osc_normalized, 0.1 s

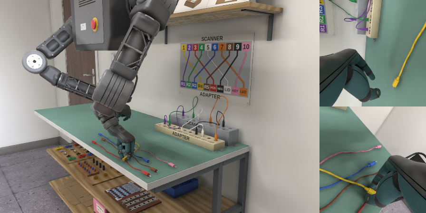R 25 -57 16, -1 0 -100, 43 -90 -1, 8, tips 14 29 125, 15 60 127, 6 44 75, -10 40 66. L 206 294 75, 17 71 -68, -97 24 1, 12, tips 15 -28 124, 15 -66 125, 6 -43 74, -10 -40 66. Base. Camera -510 -971 444, 60 77 -20, 79 -61 0

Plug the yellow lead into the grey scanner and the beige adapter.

[0.000, 0.000, 0.000, 0.000, 0.000, 0.000, 0.95, 0.000, 0.000, 0.000, 0.003, -0.010, -0.002, 0.000, 0.000, 0.000, 0.000, 0.000, 0.000, 0.000, 0.000, 0.000, 0.000, 0.000, 0.000, 0.76, 0.000, 0.000, 0.000, 0.000, 0.000, 0.000, 0.000, 0.000, 0.000, 0.000, 0.000, 0.000, 0.000, 0.000, 0.000]
